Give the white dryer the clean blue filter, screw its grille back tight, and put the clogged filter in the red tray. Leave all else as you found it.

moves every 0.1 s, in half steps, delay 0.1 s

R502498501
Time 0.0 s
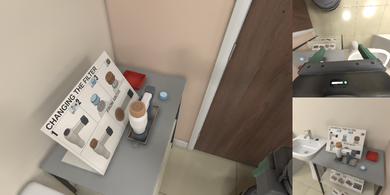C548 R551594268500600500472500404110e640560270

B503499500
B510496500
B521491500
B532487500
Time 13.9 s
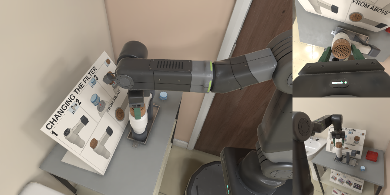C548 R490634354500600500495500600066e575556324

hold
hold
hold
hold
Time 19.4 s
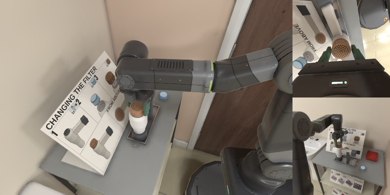C548 R490634355500600500570500428066e576556324

R503498499500614500500
R503498499500614500500
R503498499500612500500
R502498501500612500500
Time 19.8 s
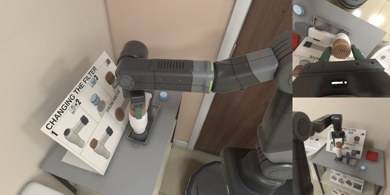C548 R490634355500600500494500400066e576556324

R502500501500614500500
R503500499500614500500
R503498499499612502500
R503498499499612502500
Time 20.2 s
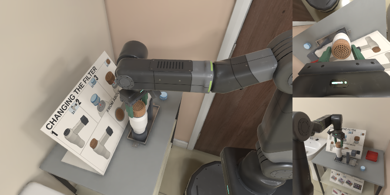C548 R490634355500600500422500437066e576556324

R503498499500612500500
R501498498500612500500
R501498498500614500500
R503498499500614500500
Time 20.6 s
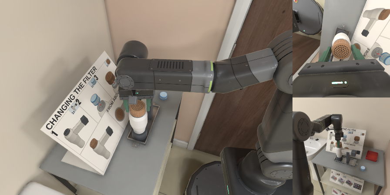C548 R490634354500600500401500516066e576556324

R502500501500612500500
R502500501499612502500
R503498499499614502500
R503496499500610500500
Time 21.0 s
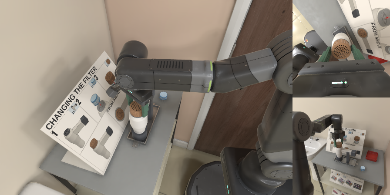C548 R490634355500600500445500584066e576556324

R503498499500592500500
R503500499500568500500
R503498499500538500500
hold
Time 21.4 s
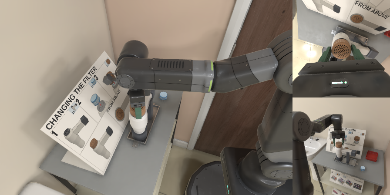C548 R490634355500600500494500600066e576556324

hold
R503500499500500500478
hold
hold
hold
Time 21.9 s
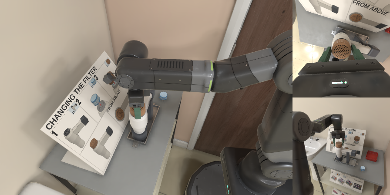C548 R490634354500600500495500600065e576556324

hold
hold
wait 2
R503498499500474500500
R503498499500446500500
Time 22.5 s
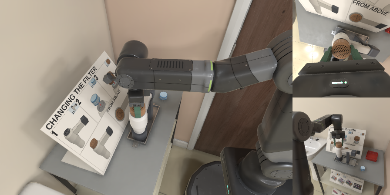C548 R490634355500600500493501600057e576556324

R503498499500418500500
R503498499500398500500
R503498499500390500500
R503498499500388500500
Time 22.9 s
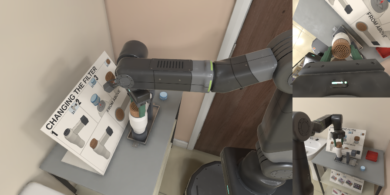C548 R490634355500600500435500576057e575556324

R503498499500386500500
R503498499500386500500
R503498499500388500500
R503498499500388500500
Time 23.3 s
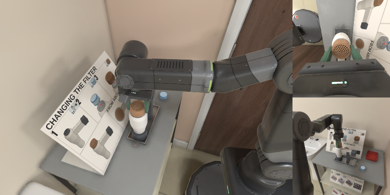C548 R490634355500600500400500503057e576556324

R503496499500386500500
R503496499500386500500
R503496499500388500500
R503496499500388500500
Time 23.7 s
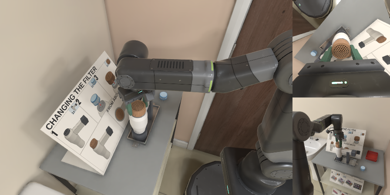C548 R490634355500600500431500428057e576556324

R503496499498386499500
R503496499498386499500
R503496499500388500500
R503496499500388500500
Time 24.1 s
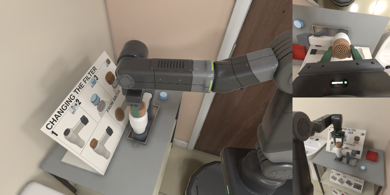C548 R490633355500600500507500400057e576556324

R503496499500388500500
R503496499501386498500
R503496499501386498500
R503496499500388500500
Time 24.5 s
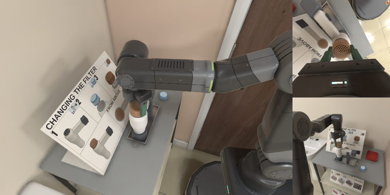C548 R490633355500600500578500438057e576556324

R503496499500388500500
R503496499500386500500
R503496499501386498500
R503496499500388500500
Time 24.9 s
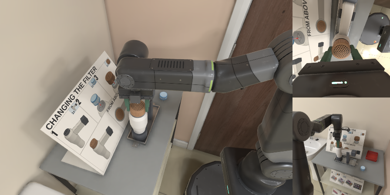C548 R490633354500600500599500516057e576556324

R503496499500388500500
R503496499500390500500
R503496499500408500500
R502496501500430500510
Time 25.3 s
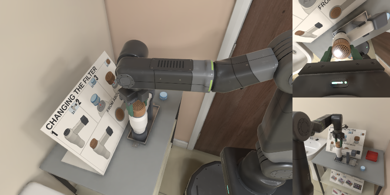C548 R490633354500600500557500582057e576556324

R502496501500460500509
hold
R503496499
R503498499500506500500
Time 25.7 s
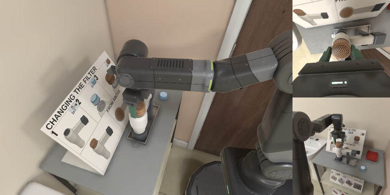C548 R490633355500600499535501594067e576556324

R503500499500526500500
R503500499500550500500
R503498499500578500500
R503498499500598500500
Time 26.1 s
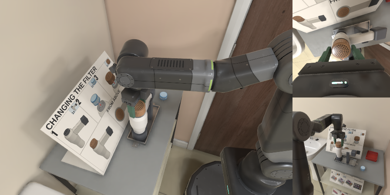C548 R490633355500600499558501581066e576556324

R503498499501608498500
R503500499501610498500
R501500498500610500500
R502498501500606500500
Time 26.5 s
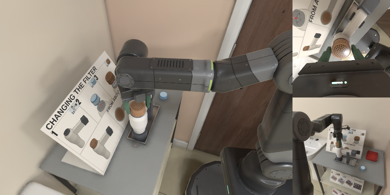C548 R490633355500600500599500516066e576556324

R502498501500590500500
R503498499500568500500
R503498499500538500500
R503498499
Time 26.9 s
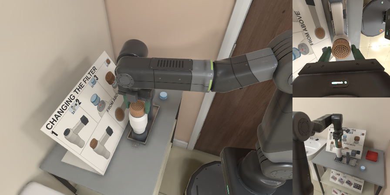C548 R490633355500600500591500458066e576556324

hold
R503500499500500500478
hold
hold
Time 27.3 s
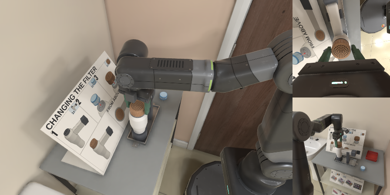C548 R490633355500600500590500456060e576556324

hold
hold
hold
R503498499500476500490
R503498499500450500490
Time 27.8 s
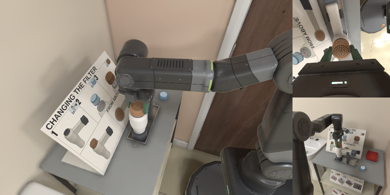C548 R490633355500600500592499461057e576556324

R503498499500428500490
R503498499500410500500
R503498499499402502500
R503498499499400502500
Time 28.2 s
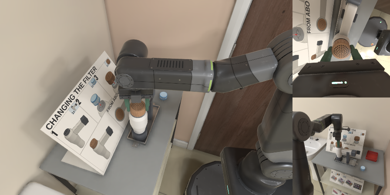C548 R490633355500600500598500522057e576556324

R503498499500400500500
R501498498500404500500
R503498499499420502500
R503496499499440502500
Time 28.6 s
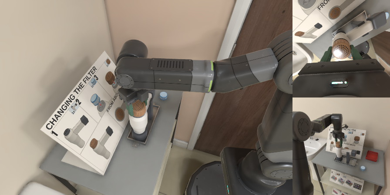C548 R490633355500600500562500578057e576556324

R503494499500466500500
R503492499
R503494499
hold
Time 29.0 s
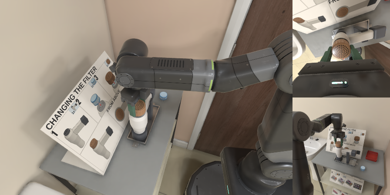C548 R490632355500600500550500587057e576556324

hold
R503478499
R502458496
R503450479
R502460459
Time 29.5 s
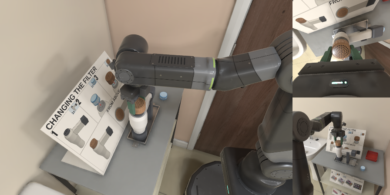C548 R490626354500600500550500587057e577555324

R501484432
R504514411
R503548409
R502572419
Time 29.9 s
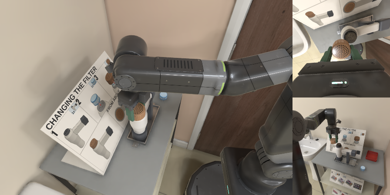C548 R490626339500600501550499587057e580554319

R502590435
R502598448
R502606461
R502608472
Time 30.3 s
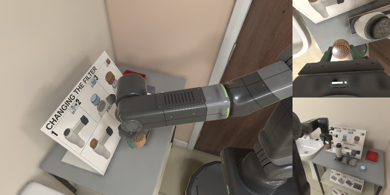C548 R490646325500600500550499587057e576556315

R502606481
R503602488
R503586493
R504566497
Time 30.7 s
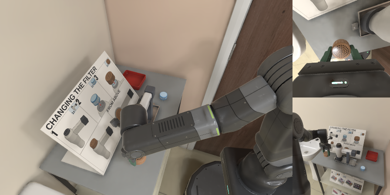C548 R490668322501600500550499587057e567560313

R502544501
R502526501499500502514
R502512501
hold
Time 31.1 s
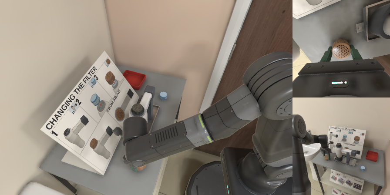C548 R490677321500600500550500587057e563562313

hold
hold
hold
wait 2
R502478501
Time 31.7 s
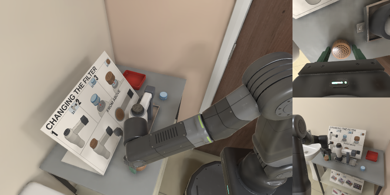C548 R490677322500600500550500587071e563562313

R502454501500500500487
R502424505500504500500
R501406512500508500500
R502396525500516500500
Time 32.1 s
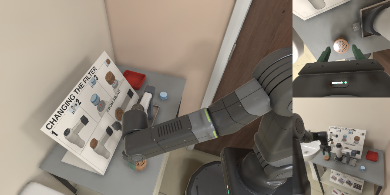C548 R490663323500600500552500585070e570558314

R501396536500522500500
R500398547500524500500
R501402555501524498500
R500410566501524498500
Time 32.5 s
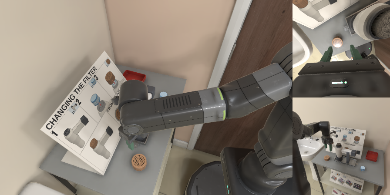C548 R490642332500600500566500575058e577555317

R501416573500524500500
R502428576500524500500
R501442573500524500500
R500470562500522500500
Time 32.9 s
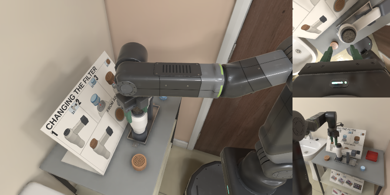C548 R490626348500600500578500562058e578555322

R501496549500518500500
R501514527501510498500
R502520510501504498500
R503516499
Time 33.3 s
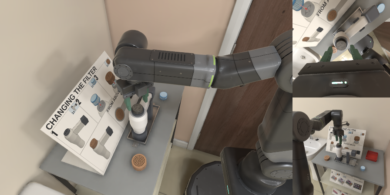C548 R490628355501600499584500555058e576556324

hold
hold
hold
R503508499
R501520498
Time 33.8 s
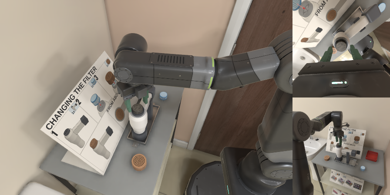C548 R490629355501600500584500555058e576556324

R501522498
R503516499
hold
R502500501
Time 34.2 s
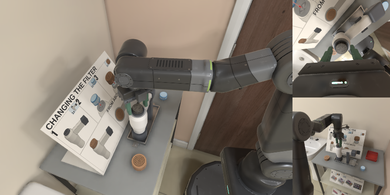C548 R490633355501600500584500555058e575556324

hold
R503500499499500502469
R503498499
hold
hold
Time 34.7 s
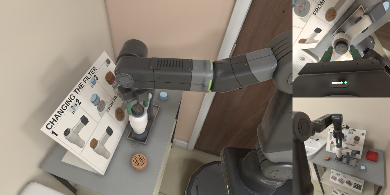C548 R490633355500600499584500555056e576556325

hold
hold
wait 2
R503480499
R501464503
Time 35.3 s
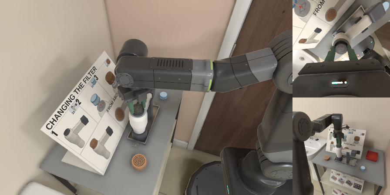C548 R490633355500600499584500555039e576556325

R498462523
R495474548
R491492577
R488506598
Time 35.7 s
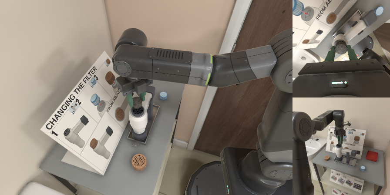C548 R489626362500600499583501555039e573557328

R485518608
R485524608
R486528606
R488530607
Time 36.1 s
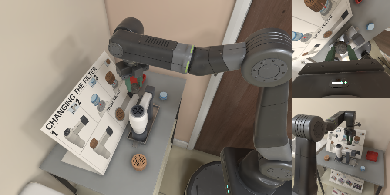C548 R485630384500600499584501555039e563564339

R486534606
R487538604
R486540602
R487542600
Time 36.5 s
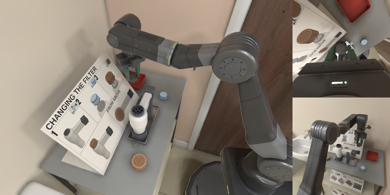C548 R482638407500600499584500555039e553574352

R488548598
R488552596
R486556591
R488560583
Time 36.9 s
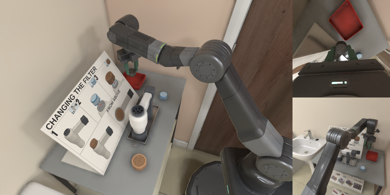C548 R479649428500600499584501555039e544590366

R492562565
R496558542
R498544519
R499528506
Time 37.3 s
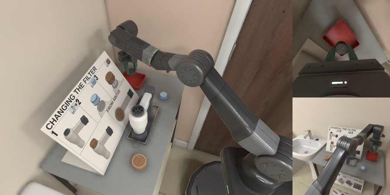C548 R477662441500600499584501555039e540601374

R503514499
hold
hold
hold
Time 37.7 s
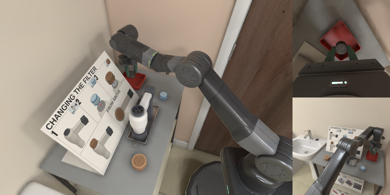C548 R477665441500600499584501555039e540601374

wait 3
R502496496
hold
hold
R501498498
hold
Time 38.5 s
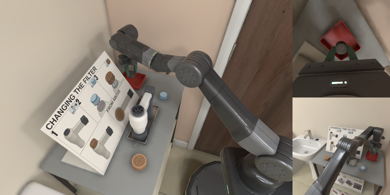C548 R477665441500600499584501555039e540601374

R501502498
R502514496
R502528496
R501536498
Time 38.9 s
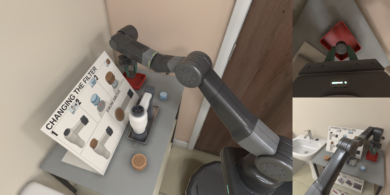C548 R477667441500600499584500555039e540602374

R503536499
R503528499502500501500
R504516497502500501512
hold
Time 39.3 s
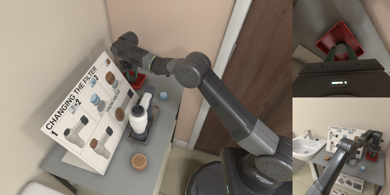C548 R477674441500600500584500555039e540602374

R502500496
hold
hold
hold
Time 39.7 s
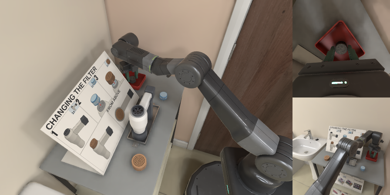C548 R477675441500600500584500555051e540602374

hold
hold
R501476498
R504454497500502500508
R513430491500506500500
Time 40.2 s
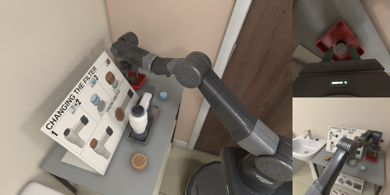C548 R477670441500600500584500555051e540601374

R527422480500510500500
R551424462500516500500
R573438448500522500500
R586454439500526500500
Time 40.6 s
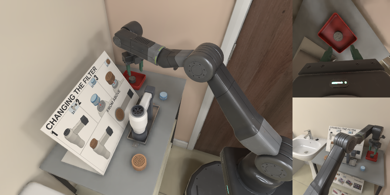C548 R486656434500600500589500545059e550585367

R592470435500528500500
R593486433501526498500
R593498433499526497500
R589516436498526499500
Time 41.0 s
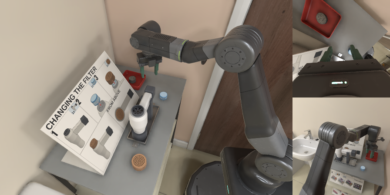C548 R506652420500600500597500526059e566567355

R582532441500526500500
R560548455500522500500
R537556473500516500500
R517548488499508497500
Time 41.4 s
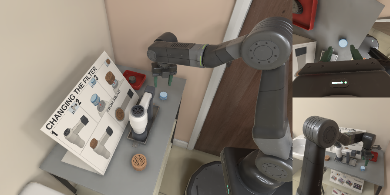C548 R519662411499600500599501510059e574561349

R506532496
R501516498500500500500
hold
hold
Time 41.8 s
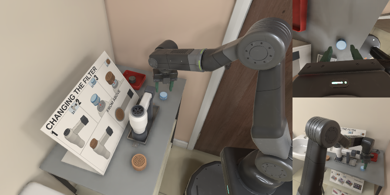C548 R519667411500600500600500509059e573562350

hold
hold
R502510496
R503522495
R500532496
